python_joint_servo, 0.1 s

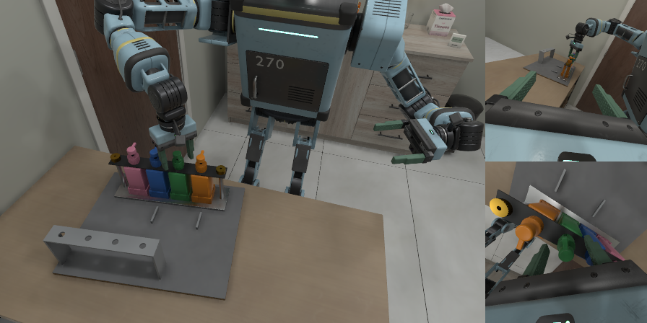R joints 123 40 -117 103 -82 71 6, 481 -211 961, 0 0 -100, 80 -60 0, 68. L joints -4 36 36 121 -54 77 -60, 331 323 1052, 38 -92 -7, -92 -39 8, 110. Torso joints 471. Base. Camera 1041 139 1560, -70 -20 -69, -30 95 3
right.servo_j([2.147, 0.697, -2.048, 1.800, -1.437, 1.233, 0.099])
right.gripper.move(0.068)
left.servo_j([-0.066, 0.632, 0.625, 2.116, -0.948, 1.342, -1.041])
left.gripper.move(0.110)
torso.move(0.471)
base.move(0.000, 0.000, 0.000)

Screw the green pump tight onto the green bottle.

right.servo_j([2.146, 0.701, -2.039, 1.803, -1.441, 1.240, -0.369])
left.servo_j([-0.064, 0.633, 0.628, 2.120, -0.946, 1.340, -1.038])
torso.move(0.470)
